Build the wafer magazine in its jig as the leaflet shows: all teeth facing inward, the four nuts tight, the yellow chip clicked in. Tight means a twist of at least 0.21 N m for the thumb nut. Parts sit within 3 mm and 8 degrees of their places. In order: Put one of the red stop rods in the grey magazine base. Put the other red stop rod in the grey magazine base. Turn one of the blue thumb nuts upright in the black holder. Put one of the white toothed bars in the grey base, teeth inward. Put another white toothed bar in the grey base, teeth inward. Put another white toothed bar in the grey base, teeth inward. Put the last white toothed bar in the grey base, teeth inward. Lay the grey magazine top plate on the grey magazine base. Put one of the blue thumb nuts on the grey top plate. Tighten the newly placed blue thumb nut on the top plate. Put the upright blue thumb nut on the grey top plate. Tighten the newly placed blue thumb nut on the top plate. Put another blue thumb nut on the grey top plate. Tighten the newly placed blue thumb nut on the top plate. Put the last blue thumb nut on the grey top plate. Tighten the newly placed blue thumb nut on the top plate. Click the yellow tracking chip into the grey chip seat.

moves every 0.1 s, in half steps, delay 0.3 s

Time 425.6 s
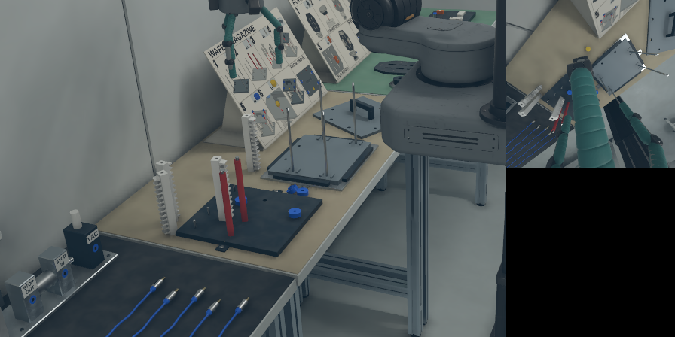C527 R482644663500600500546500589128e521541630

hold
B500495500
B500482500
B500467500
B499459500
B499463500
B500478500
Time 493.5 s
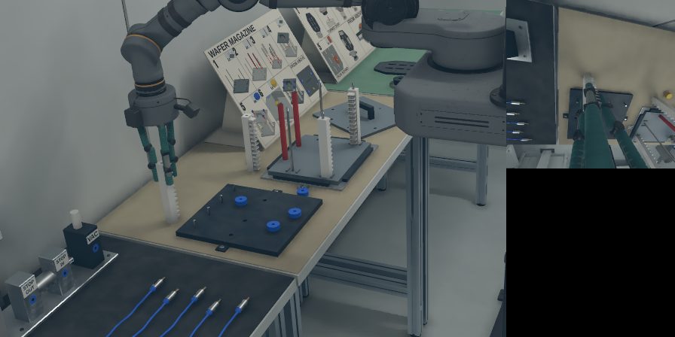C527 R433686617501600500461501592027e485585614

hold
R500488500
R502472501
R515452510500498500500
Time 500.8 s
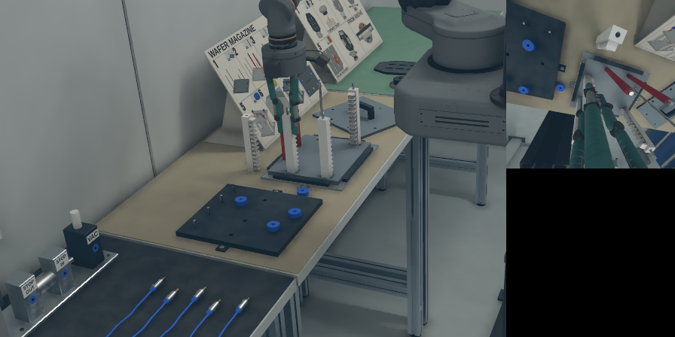C527 R503681659500600499448501585030e526554650

hold
hold
R500486500
R500466500
R500438500
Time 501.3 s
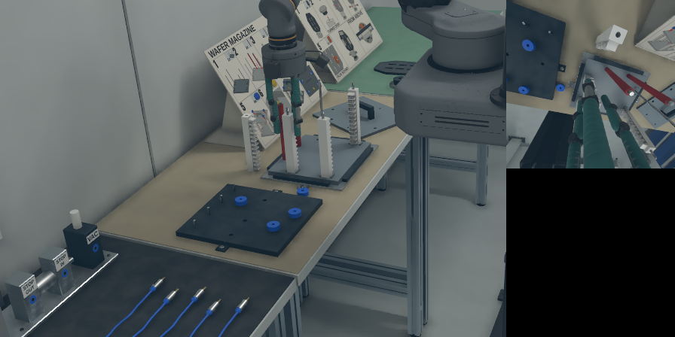C527 R503682659500600499448501585045e526554650

R496416502500496500504
R475416513500482500500
R451430525501466498507
R425466540501458498500
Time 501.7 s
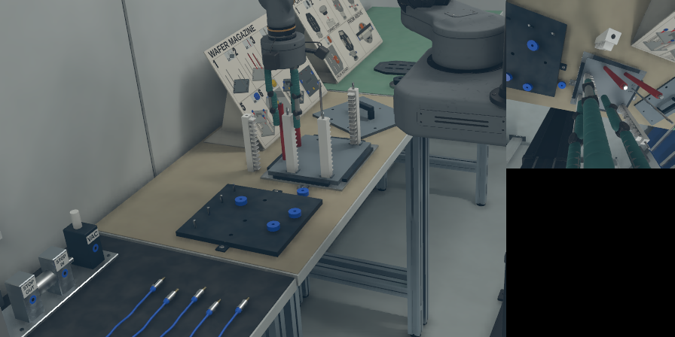C527 R503674659500600499448501585045e530549648

R409504546501460498505
R415538543501462498500
R431554537502462501500
R460552522502472501500
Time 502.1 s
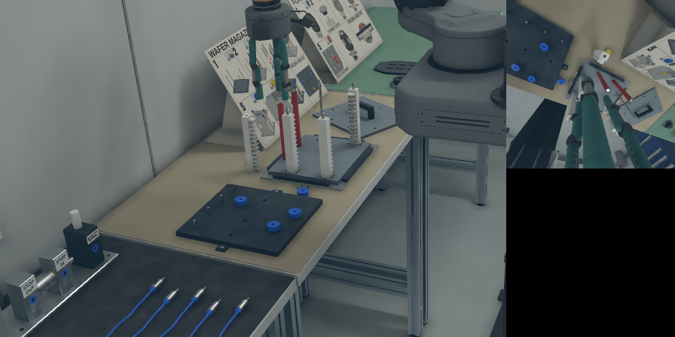C527 R493660664500600499431500572054e532545647

R485538509503484502500
R496520502
hold
hold
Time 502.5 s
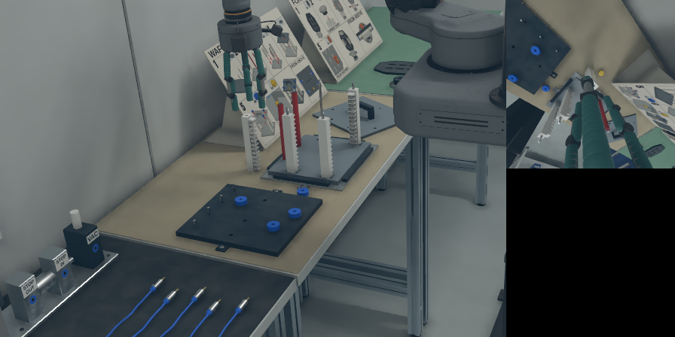C527 R479669671502600499415502552058e519558652

hold
R500514500
R499530497500498500490
R499548497
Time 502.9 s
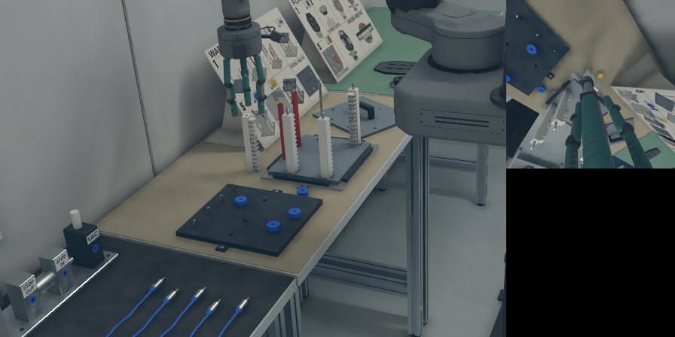C527 R479672672500600500413500550058e518559652

R498558499499500502487
R499552502
R501536503500500500500
R500516500
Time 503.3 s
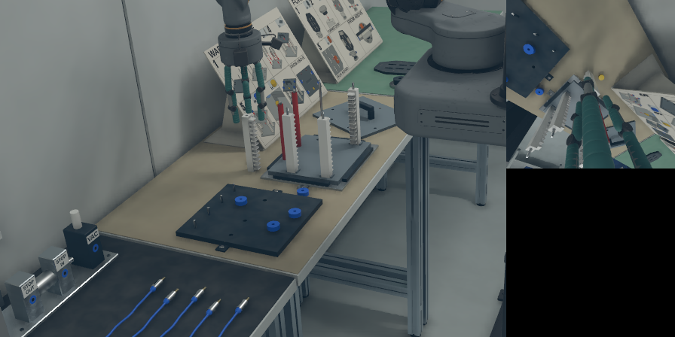C527 R479678671501600500413501549051e516562653

hold
R500500500
R500500500500500500460
R500500500500500500460
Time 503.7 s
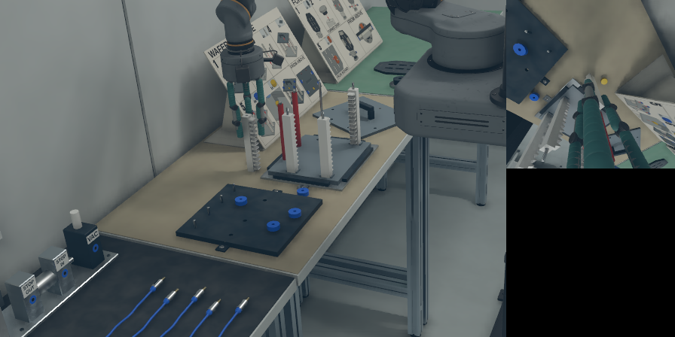C527 R479686672501600500413501549044e513568655

R500500500500500500460
R500500500500500500461
hold
hold
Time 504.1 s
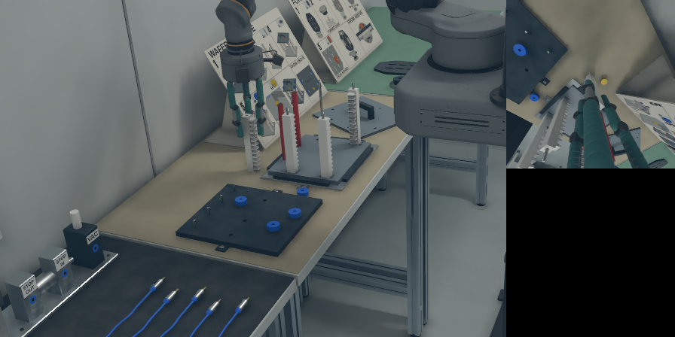C527 R479686671501600500413501549038e513568654

hold
hold
hold
hold
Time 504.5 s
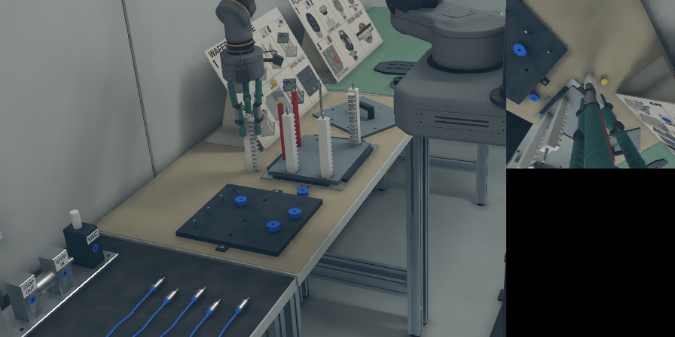C527 R479686671501600500413501549027e513568654

R500488500
R500470500500504500500
R500442500500518500500
R503420499500532500500
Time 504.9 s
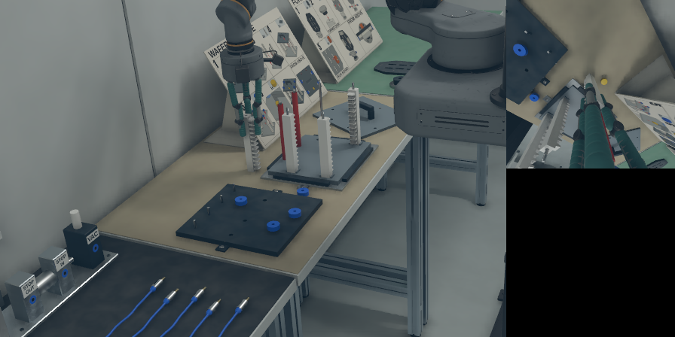C527 R479686671501600500413501549026e513568654

R506406502500540500500
R508400505500546500500
R515396510498550499500
R525400513498552499500
